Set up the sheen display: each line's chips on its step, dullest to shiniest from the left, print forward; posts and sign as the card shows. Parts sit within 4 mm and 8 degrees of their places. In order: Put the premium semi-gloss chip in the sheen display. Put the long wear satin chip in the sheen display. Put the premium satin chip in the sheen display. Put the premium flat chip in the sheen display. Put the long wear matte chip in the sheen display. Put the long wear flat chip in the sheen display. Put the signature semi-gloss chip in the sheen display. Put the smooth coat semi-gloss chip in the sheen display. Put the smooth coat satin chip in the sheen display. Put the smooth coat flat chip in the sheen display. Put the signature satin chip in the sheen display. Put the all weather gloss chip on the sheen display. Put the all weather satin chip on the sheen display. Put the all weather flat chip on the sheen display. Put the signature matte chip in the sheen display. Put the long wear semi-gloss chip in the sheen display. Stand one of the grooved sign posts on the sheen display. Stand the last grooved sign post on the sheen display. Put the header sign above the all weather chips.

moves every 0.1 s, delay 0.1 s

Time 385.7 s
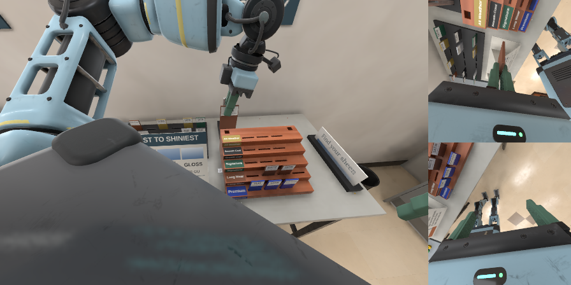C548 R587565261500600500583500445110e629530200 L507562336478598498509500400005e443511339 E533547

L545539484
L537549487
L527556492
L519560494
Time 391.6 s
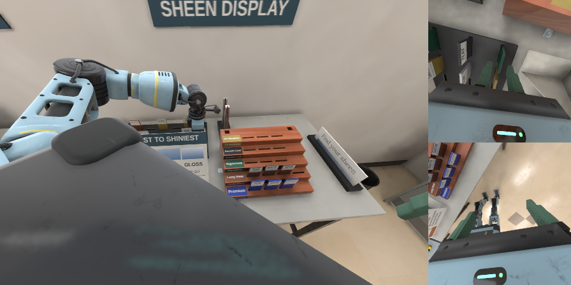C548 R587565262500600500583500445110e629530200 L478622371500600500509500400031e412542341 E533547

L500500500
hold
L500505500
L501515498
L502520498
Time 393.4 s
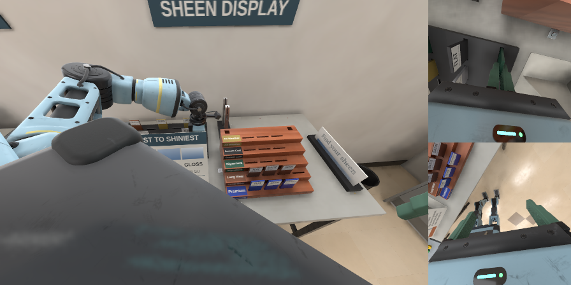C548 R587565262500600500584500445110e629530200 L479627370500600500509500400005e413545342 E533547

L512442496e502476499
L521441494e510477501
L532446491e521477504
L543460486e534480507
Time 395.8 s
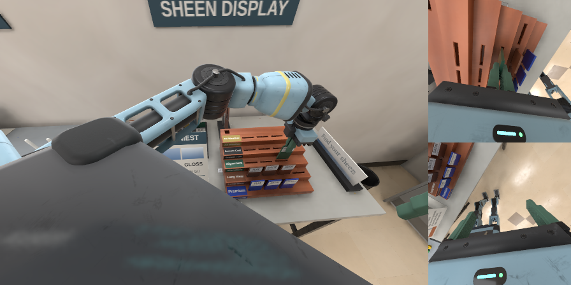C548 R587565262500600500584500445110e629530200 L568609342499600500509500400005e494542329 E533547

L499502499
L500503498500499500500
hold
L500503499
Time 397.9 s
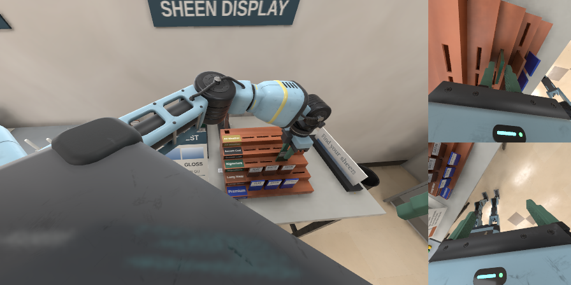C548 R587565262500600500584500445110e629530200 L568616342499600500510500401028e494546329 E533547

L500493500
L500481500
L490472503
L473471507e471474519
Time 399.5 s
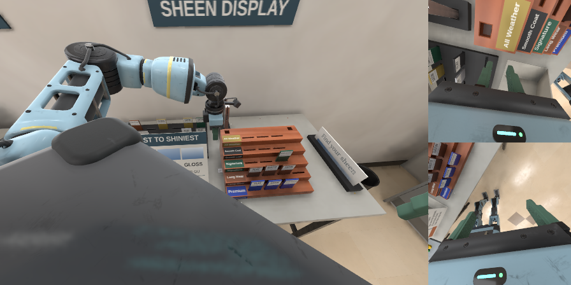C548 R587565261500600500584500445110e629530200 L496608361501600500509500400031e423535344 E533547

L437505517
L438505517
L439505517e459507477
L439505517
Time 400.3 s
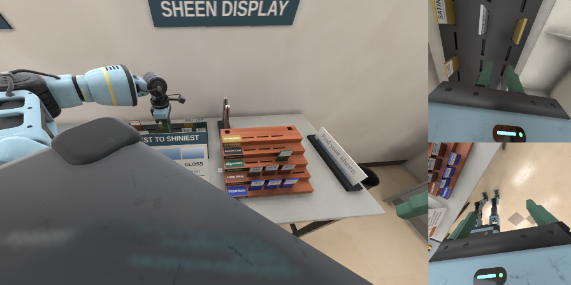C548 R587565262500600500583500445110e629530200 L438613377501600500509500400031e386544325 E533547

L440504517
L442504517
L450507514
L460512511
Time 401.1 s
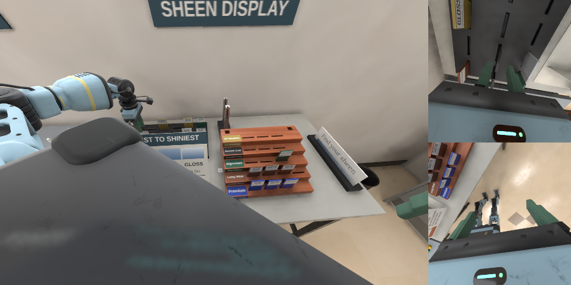C548 R587565262500600500583500445110e629530200 L403622386500600500509500400031e377548316 E533547

L501501500
L501500500500501500500
L500500500
hold
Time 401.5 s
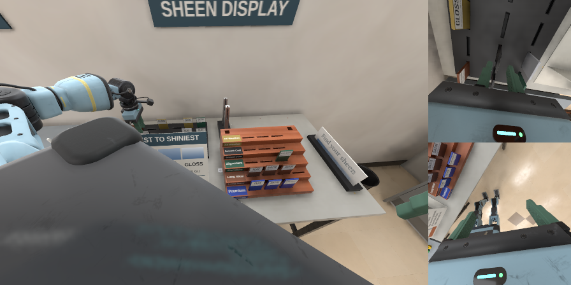C548 R587565262500600500584500445110e629530200 L403622386500600500508500400031e377548316 E533547

hold
L500510502500499500500
L500520504
L500521503
L500515501
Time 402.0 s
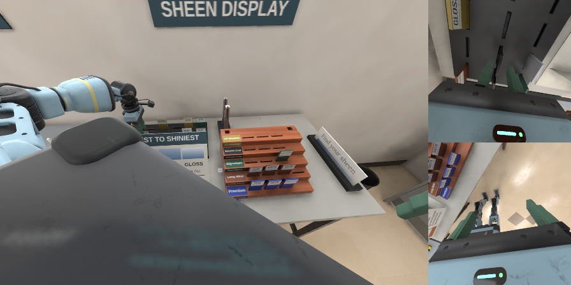C548 R587565262500600500584500445110e629530200 L403627387500600500509500400031e379548318 E533547

L501509499
L501504499501500500469
L500502500
hold
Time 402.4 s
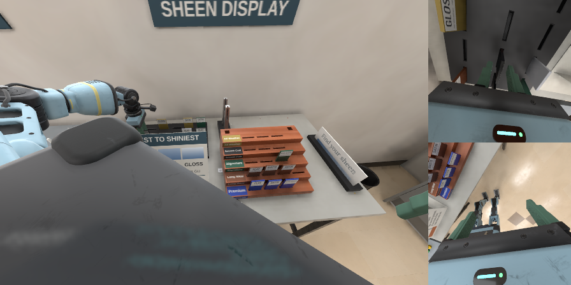C548 R587565262500600500584500445110e629530200 L403631387500600500509500400026e380549319 E533547

hold
hold
hold
L500498500
L500487500
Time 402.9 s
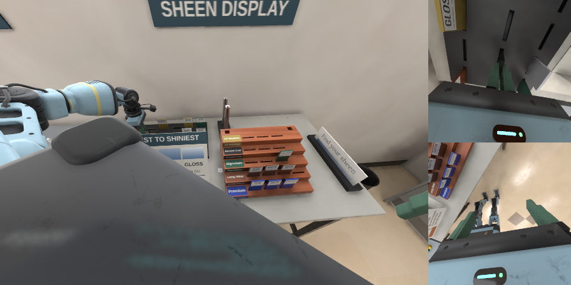C548 R587565262500600500584500445110e629530200 L403631387500600500509500400005e380549319 E533547

L502474500
L512460498
L524454495499500501500
L541461492
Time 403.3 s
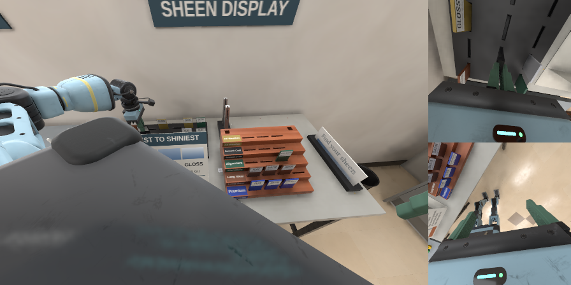C548 R587565262500600500584500445110e629530200 L404623387500600501509500400005e378548317 E533547

L553473489
L560481488
L561486487e518490519
L561488487
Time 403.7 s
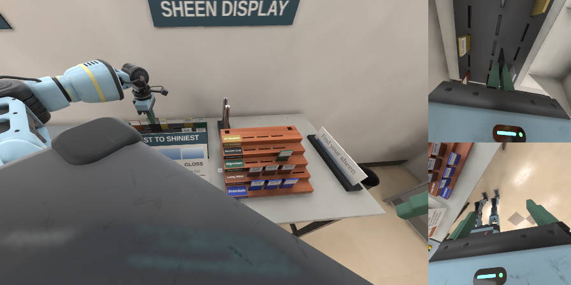C548 R587565262500600500584500445110e629530200 L426607383499600500509500400005e381546321 E533547

L561486488
L560487487
L561488487
L560488487500499499500e537486522
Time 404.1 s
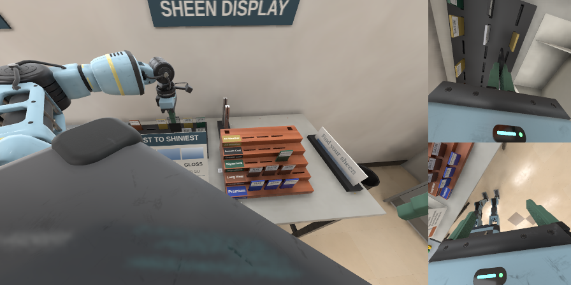C548 R587564261500600500584500445110e629530200 L453601377499600500509500400005e393540331 E533547

L561488487
L561487488
L560487488
L561487487
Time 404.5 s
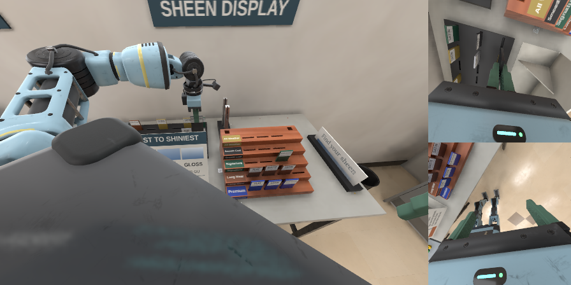C548 R587565261500600500584500445110e629530200 L476596372500600500510500401005e410535340 E533547

L561487487e552487510
L562487487e555487507
L561487488501500500500e556490503
L561488488e557493500
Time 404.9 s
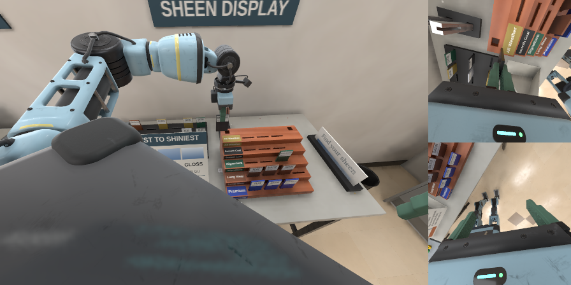C548 R587565262500600500584500445110e629530200 L507590366500600499510499401005e433530345 E533547

L561486488e558493495
L561488488
L562488487
L561495487
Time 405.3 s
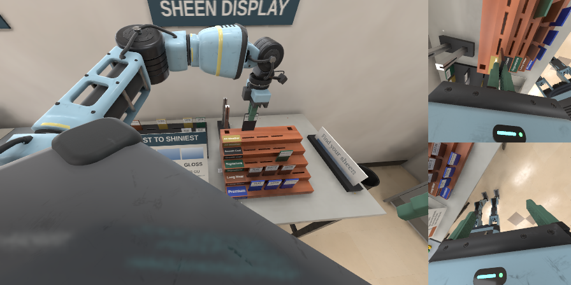C548 R587565261500600500584500445110e629530200 L530585361499600499510500401005e459527343 E533547

L560503488
L553517490
L543530492
L527536495
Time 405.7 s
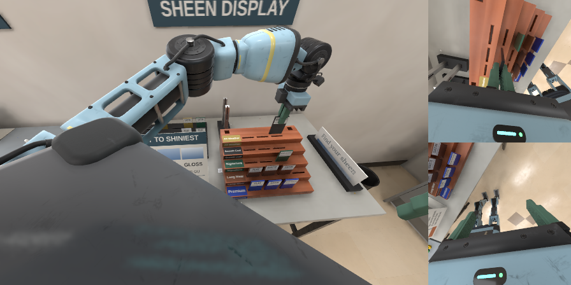C548 R587565261500600500584500445110e629530200 L559586355499600499510499401005e486531333 E533547

L512535499
L504527501
L501519501
L500509501
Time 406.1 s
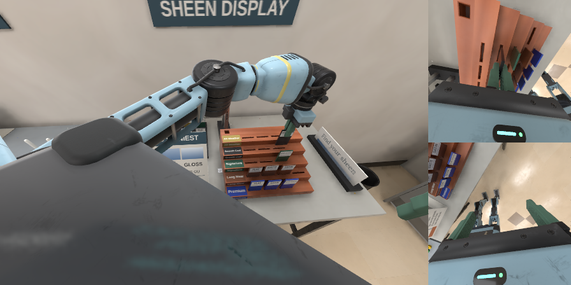C548 R587565261500600500584500445110e629530200 L567600353499600499510499401005e495540327 E533547

hold
hold
hold
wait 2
L500502500
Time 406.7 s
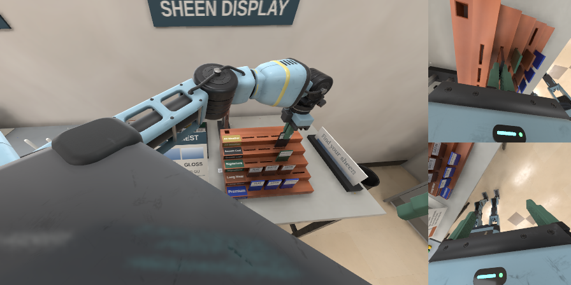C548 R587565261500600500584500445110e629530200 L567602354499600499510499401005e495542328 E533547

L500504500
L500506500
L500506500
L500505500
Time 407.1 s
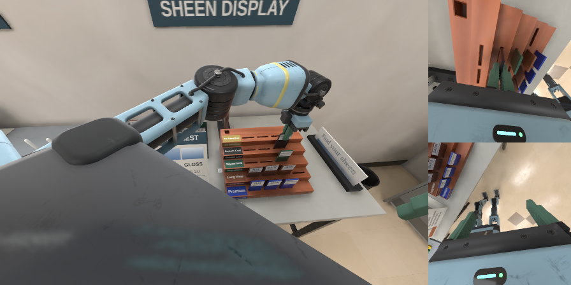C548 R587565261500600500583500445110e629530200 L567604354499600499510499401005e495542328 E533547

L500505500
L500505500
L500506500
L500505500
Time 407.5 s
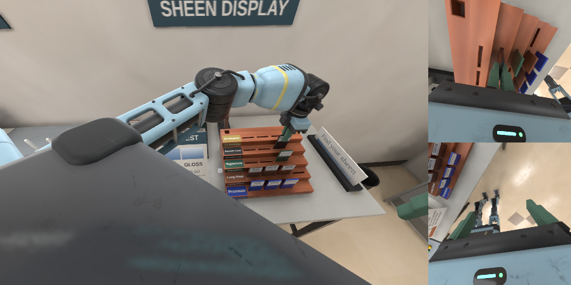C548 R587565261500600500584500445110e629530200 L567606354499600499510499401005e495544328 E533547

L500505499
L500505499
L500505500
L500503500
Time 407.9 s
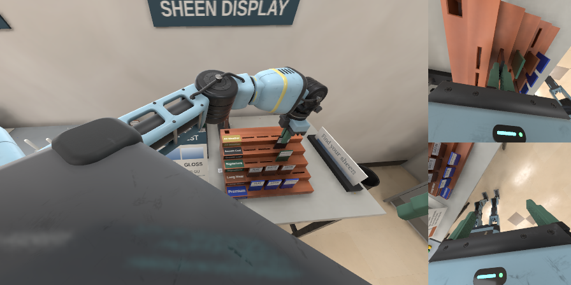C548 R587565261500600500584500445110e629530200 L567609353499600500510500401005e495545328 E533547

hold
hold
L500500500500500500523
hold
hold
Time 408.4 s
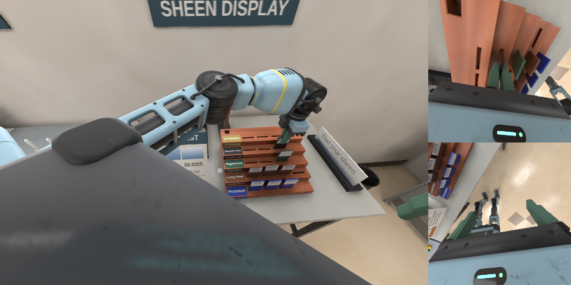C548 R587565261500600500584500445110e629530200 L567609354499600500510500401005e495545328 E533547

L500500500
L500493500
L500481500
L490472502
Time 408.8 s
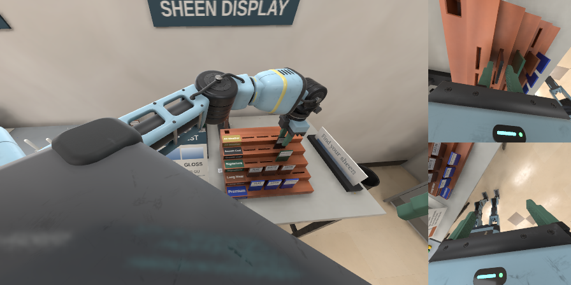C548 R587565261500600500584500445110e629530200 L567608353499600499510500401028e495545328 E533547

L472472505
L454481509500500500500
L442495510e440484530
L436505511e436490526
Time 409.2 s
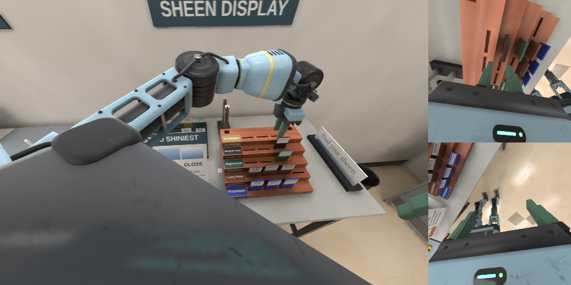C548 R587565261500600500584500445110e628530200 L559598355500600500510500401028e482536336 E533547

L435507511e436495520
L436508510e438499514
L435508511e438500509
L436508511e439502504
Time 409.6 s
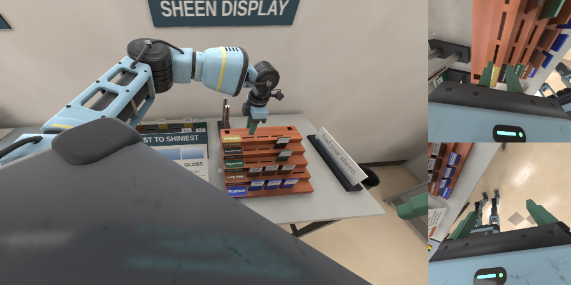C548 R587565262500600500584500445110e629530200 L528600360500600501510501400028e454534345 E533547

L436508511e441504499
L436507511499501500503e441504495
L437506511
L437508510
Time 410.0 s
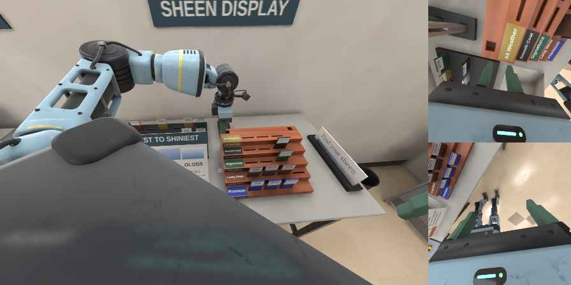C548 R587565262500600500584500445110e629530200 L504603365500600501510501400029e427535345 E533547

L437506511
L436507511
L436507511
L437507511
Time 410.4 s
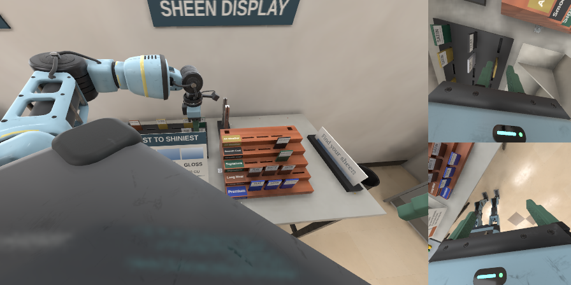C548 R587564261500600500584500445110e629530200 L476605369500600500509500400031e404539337 E533547

L437507512
L437507512
L437507512
L437507511
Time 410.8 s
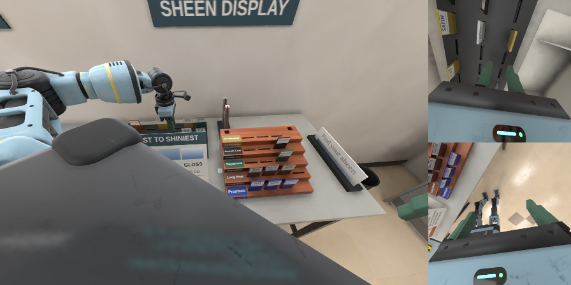C548 R587564261500600500584500445110e629530200 L448608374500600500509500400031e386544326 E533547

L438507511
L437507512
L437507512
L439506512
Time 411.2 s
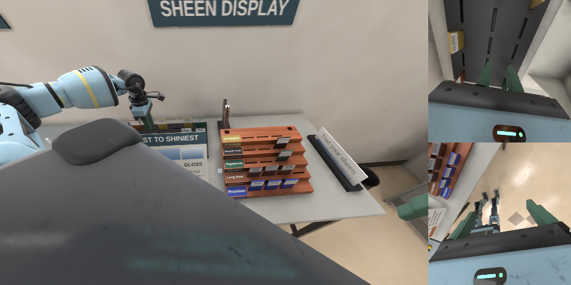C548 R587564261500600500584500445110e629530200 L417612379500600500509500400031e376547315 E533547

L442506511
L449509509
L460513507
L474516505
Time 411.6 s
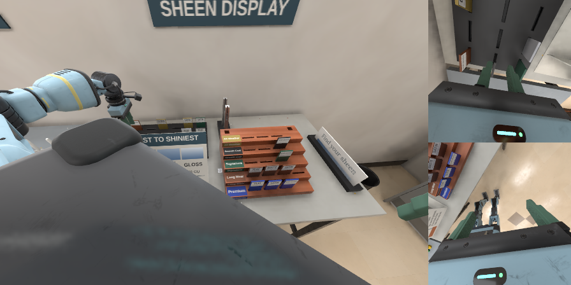C548 R587564261500600500584500445110e629530200 L391615384501600500509500400031e373548310 E533547

L488516503
L497512501
hold
hold
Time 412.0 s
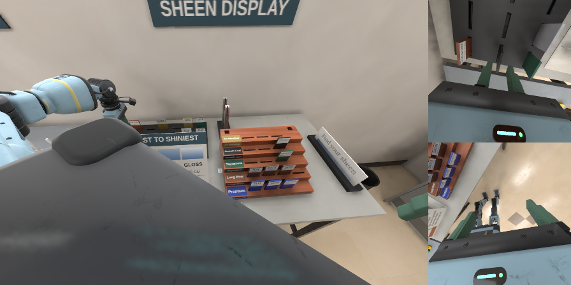C548 R587564261500600500583500445110e629530200 L384621385500600500509500400031e373549311 E533547

L500500500500501500500
L500500500
hold
L501505500
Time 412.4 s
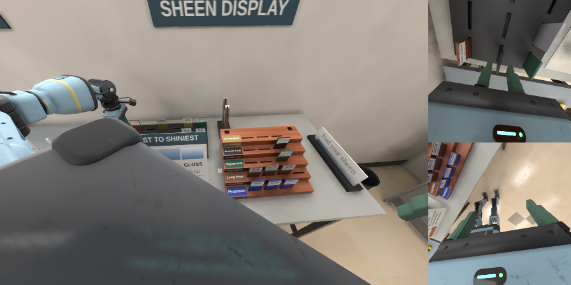C548 R587564261500600500584500445110e629530200 L384622385500600500508500400031e373549311 E533547

L501515500
L500520500500499501500
L499518500
L500512500500500500500
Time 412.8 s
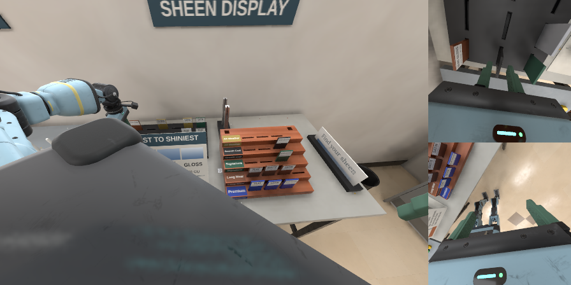C548 R587564261500600500584500445110e629530200 L384627385500600500509500400031e374549312 E533547

L501507500
L500503500500500500469
hold
hold
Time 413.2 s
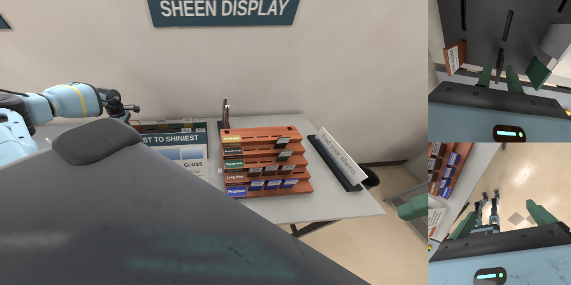C548 R587564261500600500584500445110e629530200 L384631385499600500509500400023e375549314 E533547

hold
hold
hold
L500493500
L501481500
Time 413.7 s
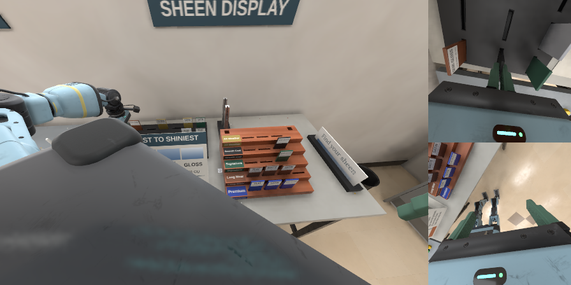C548 R587564261500600500584500445110e629530200 L384631385499600500509500400005e375549314 E533547

L509469499
L522461496
L538463492
L552474489
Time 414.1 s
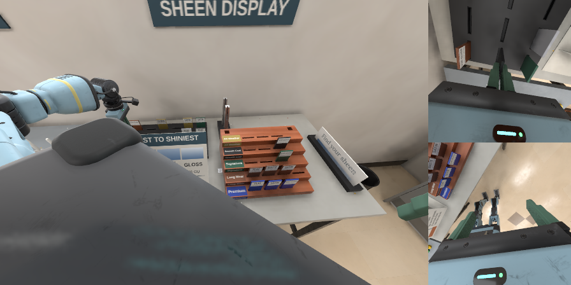C548 R587564261500600500584500445110e629530200 L387621385500600500509500400005e373548311 E533547

L559483488
L561487488
L561488487
L560488487
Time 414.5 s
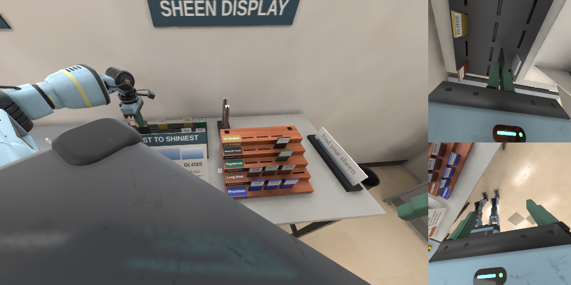C548 R587564261500600500584500445110e629530200 L413609379499600500509500400005e375547313 E533547

L560488487
L560488487e521493523
L561488487e527490526
L561487488
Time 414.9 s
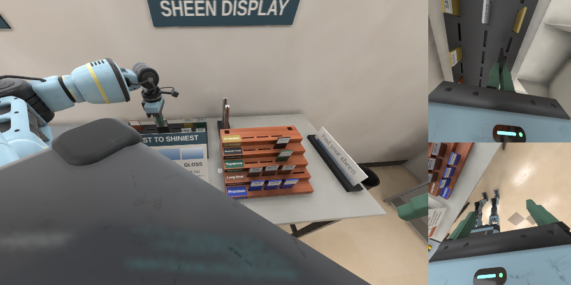C548 R587564261500600500583500445110e629530200 L439604374499600500509500400005e383545322 E533547

L561487488
L560488488
L560488487
L559488487e544489522
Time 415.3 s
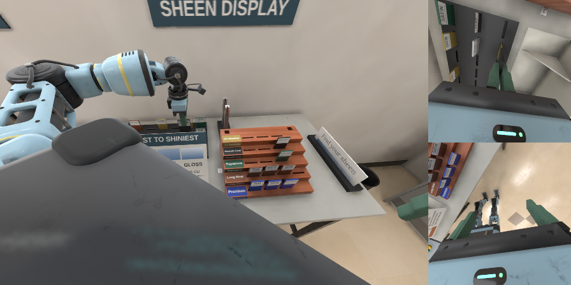C548 R587564261500600500584500445110e629530200 L463599369499600500509500400005e398542334 E533547

L560487488500499499500e547487519
L560487488
L561487488
L561489488
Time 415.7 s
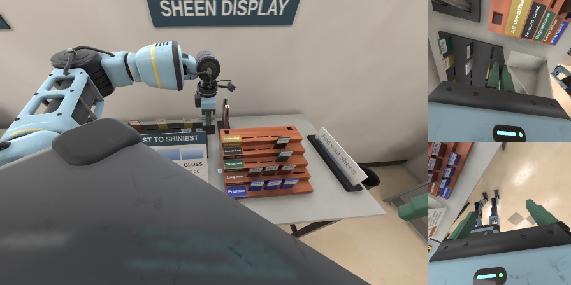C548 R587564261500600500584500445110e629530200 L492593363499600500510500400005e419537343 E533547

L560488488501500500500
L560487487
L561489487e559490496
L561493488
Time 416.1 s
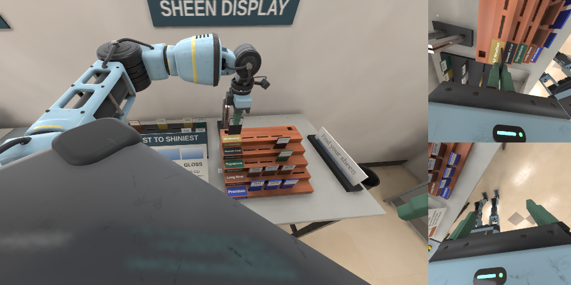C548 R587564261500600500584500445110e629530200 L519587358499600500510500400005e444534346 E533547

L557502489
L550517490
L537527493
L521532496
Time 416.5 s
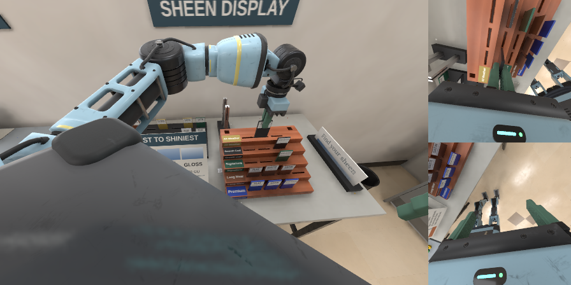C548 R587565261500600500584500445110e629530200 L542587353499600500510500400005e469534341 E533547

L509530499
L503523500
L500513500
L500506500
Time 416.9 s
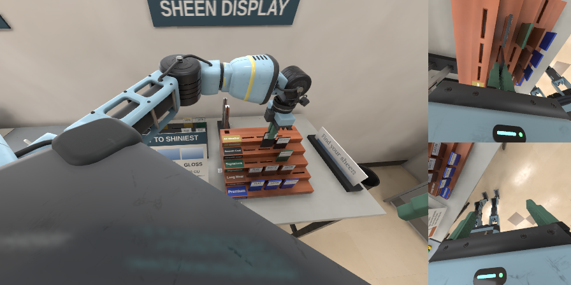C548 R587564261500600500584500445110e629530200 L550601351499600500510500400005e475541340 E533547

hold
hold
hold
L499500501
L499501502
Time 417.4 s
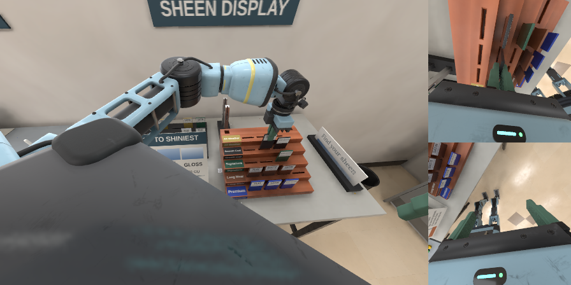C548 R587564261500600500584500445110e629530200 L550602352499600500510500400005e475541340 E533547

L499502502
L500503501
L500503500
L500504500
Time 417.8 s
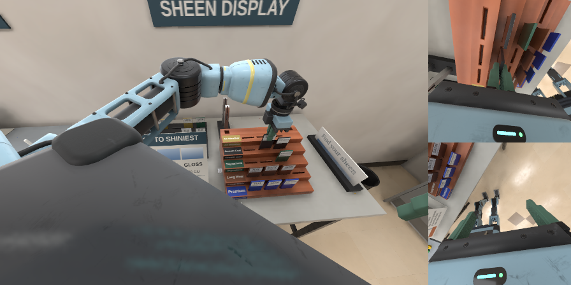C548 R587564261500600500584500445110e629530200 L550603352499600500510500400005e475542340 E533547

L500504500
L500505500
L500505500
L500506500
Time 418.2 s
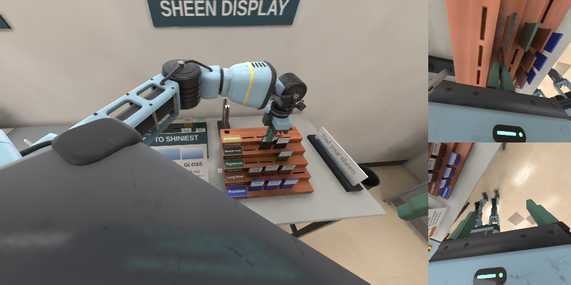C548 R587564261500600500584500445110e629530200 L550605352499600500510500400005e475543340 E533547

L500505500
L500505499
L500505499
L500506500
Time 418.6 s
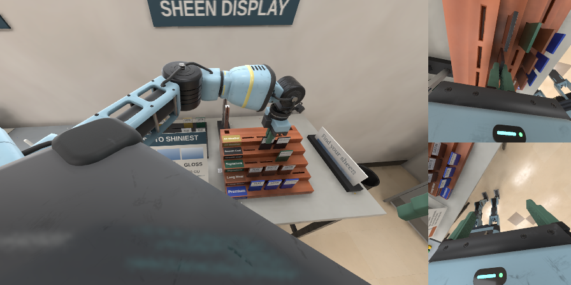C548 R587564261500600500584500445110e629530200 L550608352499600500510500400005e475544340 E533547

L500504500
hold
hold
L500500500500500500523
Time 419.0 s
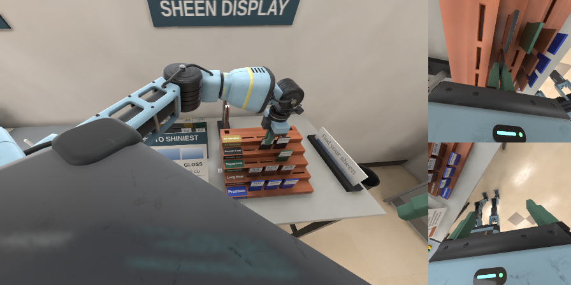C548 R587564261500600500584500445110e629530200 L550609352499600500510500400005e475545340 E533547

hold
hold
hold
L501498500
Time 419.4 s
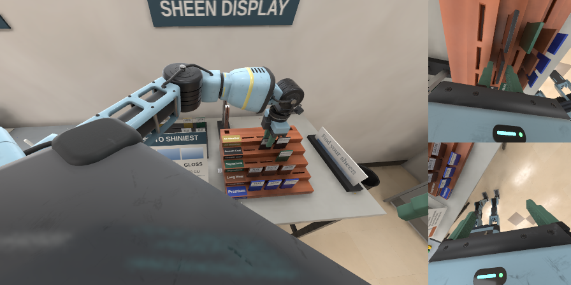C548 R587564261500600500584500445110e629530200 L550609352499600500510500400028e475545340 E533547

L501487500
L497475502
L482472510
L466479519
